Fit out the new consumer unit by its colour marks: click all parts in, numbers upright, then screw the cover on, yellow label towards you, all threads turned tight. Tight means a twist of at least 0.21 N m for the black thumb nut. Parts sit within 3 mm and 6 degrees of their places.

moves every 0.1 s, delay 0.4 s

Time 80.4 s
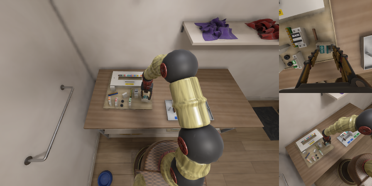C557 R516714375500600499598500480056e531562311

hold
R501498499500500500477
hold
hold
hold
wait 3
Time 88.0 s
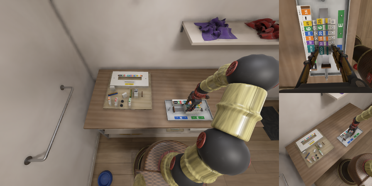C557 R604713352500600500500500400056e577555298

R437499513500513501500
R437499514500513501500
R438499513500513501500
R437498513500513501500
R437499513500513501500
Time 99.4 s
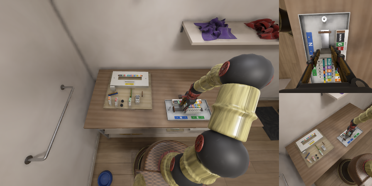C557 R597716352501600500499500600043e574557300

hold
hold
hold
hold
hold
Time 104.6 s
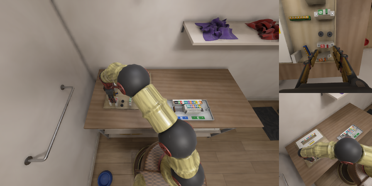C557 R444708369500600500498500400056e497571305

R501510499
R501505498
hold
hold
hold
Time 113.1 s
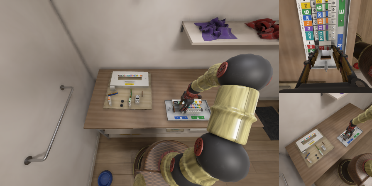C557 R592715352501600500502500400056e571556299

R475477502
R462481503500501500500
R448488506
R440495508
R436499508
R435500508500501501500
R435499508
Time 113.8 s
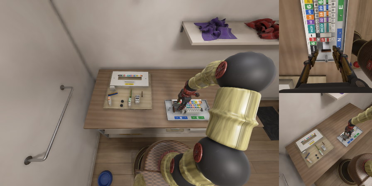C557 R583708353501600500501500400056e564552295

R435499507
R436499507
R436499508500501502500
R436499508
R436499509
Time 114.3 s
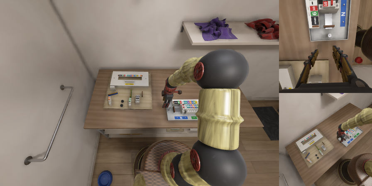C557 R551706357502600500500500400056e549551296

R436499508
R436500508
R436500509
R437501509500501502500
R442501507
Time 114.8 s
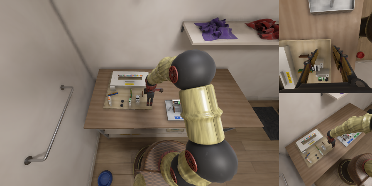C557 R518707362502600500499500400056e534554299

R451501506
R465499505
R479499502
R491499501
R498499499
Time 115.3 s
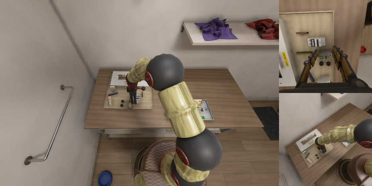C557 R486708366501600499498499400056e518560302

hold
hold
hold
hold
R502498500
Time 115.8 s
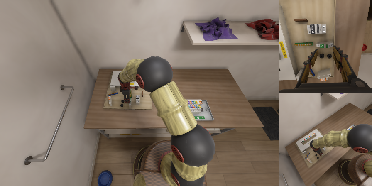C557 R475708367500600499498499400056e513562303

hold
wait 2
R501503499
R501507499
R501513499
R501515500
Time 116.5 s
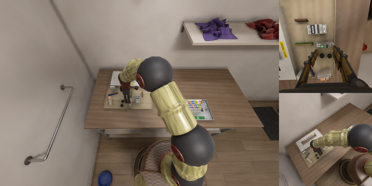C557 R476708368500600499498499400056e513562303

R501515499
R501511498
R501504498
hold
R501498499
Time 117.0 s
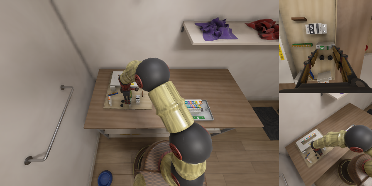C557 R476715368500600499498499400056e511566306

hold
R501499499501501500477
R501498499
R501498499500500500500
Re496498508
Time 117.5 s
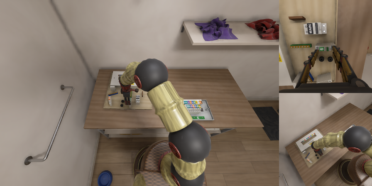C557 R476717368500600500498500400056e511567307

hold
hold
hold
hold
hold
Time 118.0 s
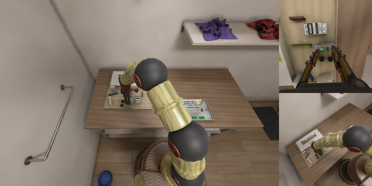C557 R476716368500600500498500400044e511567307

hold
hold
hold
R501490498
R501480498
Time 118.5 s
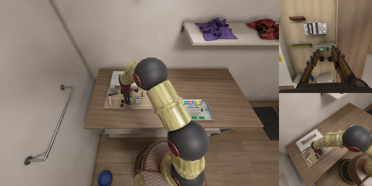C557 R476716368500600500498500400044e511567307

R504465499
R509455497
R520452496
R533458494
R548473492
R557486491500499500500
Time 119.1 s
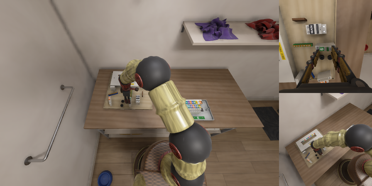C557 R476710367500600500498500400043e513562304

R563496490
R564498490
R564498489
R564498489
R564499489
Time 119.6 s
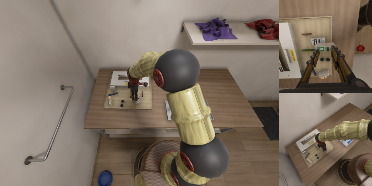C557 R494693365499600500498500400043e526550295

R564499489500499499500
R564499489
R564499489
R564499490
R564500490500499498500
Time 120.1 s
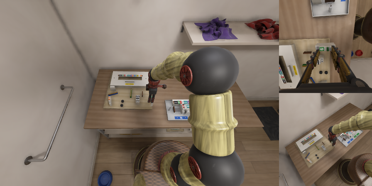C557 R526693360499600500499500400043e540545290

R564504490
R563511490
R556523491
R546532493
R531529496
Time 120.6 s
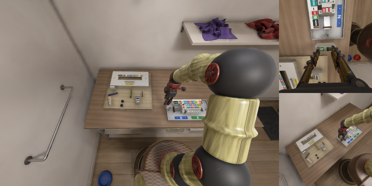C557 R562693355499600500500500400043e556544286

R517520497
R507509498
R501502498500499499500
hold
hold
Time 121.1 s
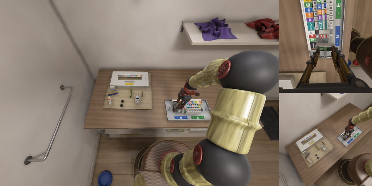C557 R583705351499600500500500400043e565550293

hold
hold
hold
R500499499
hold
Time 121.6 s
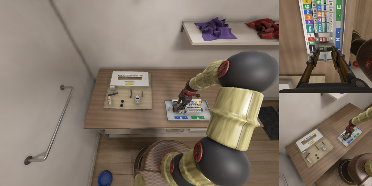C557 R585708351500600500501500400043e566551294

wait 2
R505507500
R510515501
R508518501
R504514501
R500512499
R499512498
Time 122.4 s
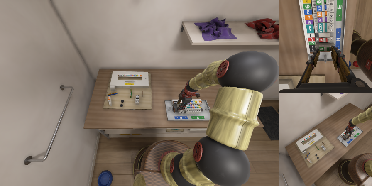C557 R586709351500600500501500400043e567552296

R500514499
R500518499
hold
R500516499
R500505499
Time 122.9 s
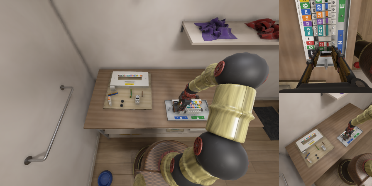C557 R588716352500600500501500400044e570556301

R500495498
R500493498
hold
hold
R499493499500500500512
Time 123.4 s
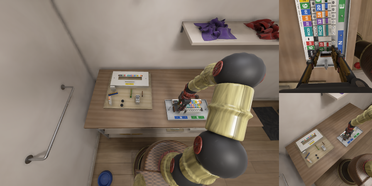C556 R588716353501600500501500400044e570557303

hold
hold
hold
hold
hold
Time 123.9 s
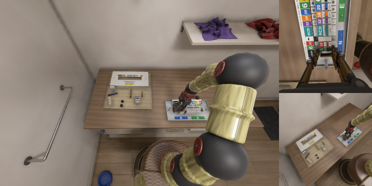C557 R588716351500600500501500400043e569556299

hold
hold
hold
hold
hold
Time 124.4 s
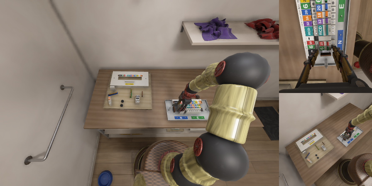C557 R588715352500600500501500400056e569556299

R495489500
R488480502
R474477506
R461482508
R447489513
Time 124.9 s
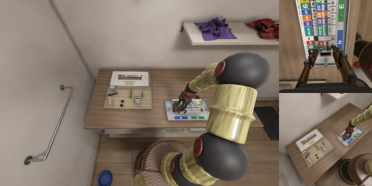C557 R587714351500600500501500400056e568555298

R438495515
R434499516500501501500
R434499516
R435499515
R435498515
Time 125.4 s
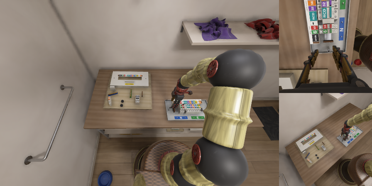C557 R566706358501600500501500400056e556551297

R435499516500501501500
R435500516
R435501516
R436501516
R441501515
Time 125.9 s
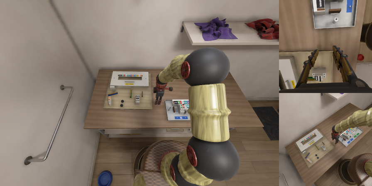C557 R532706366501600500499500400056e540554301

R449501513501501502500
R463501509
R477500505
R491499502
Re495502509
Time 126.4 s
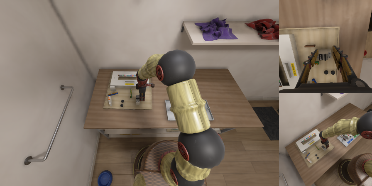C557 R504707373501600499499499400056e528558305

hold
hold
R500502499
R500507498
R501514498
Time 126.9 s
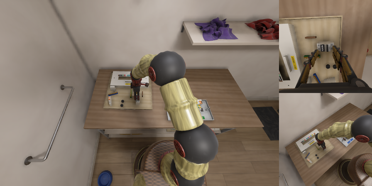C557 R495708375500600500498500400056e522561308

R501517499
R502515499
R501510499
hold
R501500498
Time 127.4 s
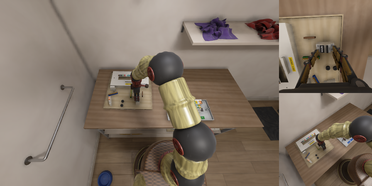C557 R495713375500600500498500400056e522563309

hold
hold
R501499499
hold
hold
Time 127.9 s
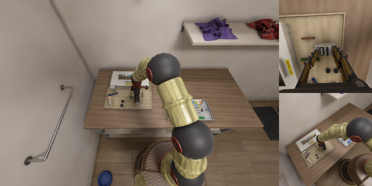C557 R495717375500600500498500400056e521565311

R502498498
hold
hold
hold
R500498499500500500477
hold
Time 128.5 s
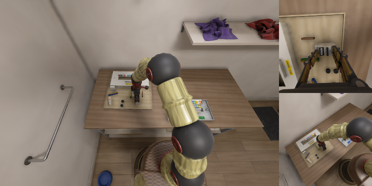C557 R496717375500600500498500400056e521565311

hold
hold
hold
hold
hold
hold
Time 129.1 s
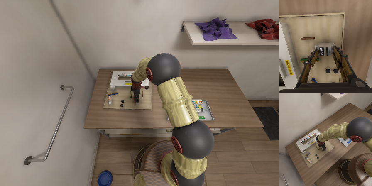C557 R495717375500600500498500400056e521565311

hold
hold
hold
hold
hold
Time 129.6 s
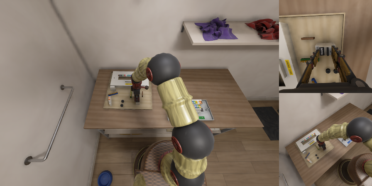C557 R495717375500600500498500400044e521565311

hold
R507490495
R514479489
R526467480
R537463471500499500500
R547472464
R552486461
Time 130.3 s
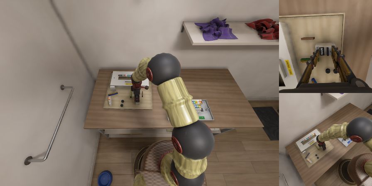C557 R496716374500600500498500400044e522565310

R555497461
R556499462
R557499463499499499500
R558498464
R559498466
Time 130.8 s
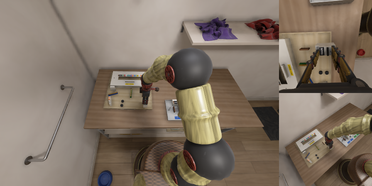C557 R515703360499600501499501400044e533550297

R560499469
R563501474
R564501481
R564502496499499499500
R560503513
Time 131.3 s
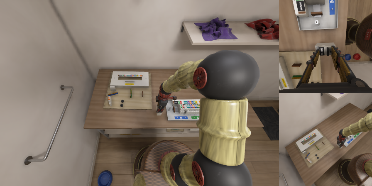C557 R547703340499600500500500400044e550544284

R545503531
R528503541
R512501536
R503500524
R500498510
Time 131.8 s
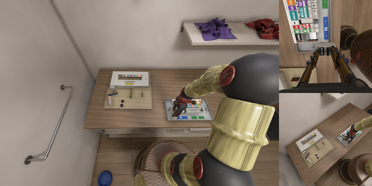C557 R575705337498600499500499400044e561545285

hold
hold
hold
hold
hold
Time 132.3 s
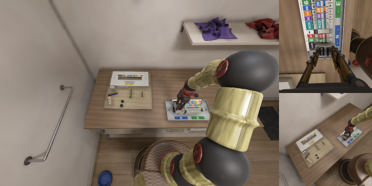C557 R582706350500600499501499400044e565550293

R499498500
Re500498505
hold
hold
hold
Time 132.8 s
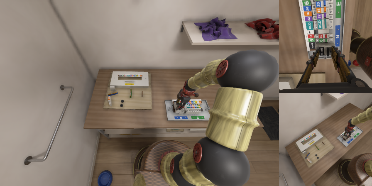C557 R582706351499600499501499400044e565550294

R503499500501500500500
R506499501
R506500500
R503502500500500499500
R500507499
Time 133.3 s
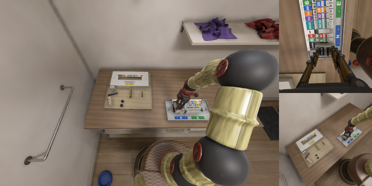C557 R582706351500600500501500400044e565550294

R499512499
R500516499
R500515499
R500508499
R500501499
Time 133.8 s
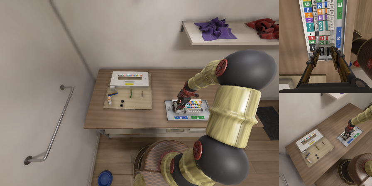C557 R583710352500600500501500400044e566552297

hold
hold
hold
R500498500
R500503500
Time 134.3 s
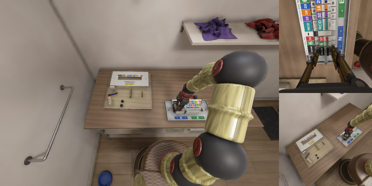C557 R583715351500600500501500400044e567555299

R500511499
R500517499
R500520499
R500524499
hold
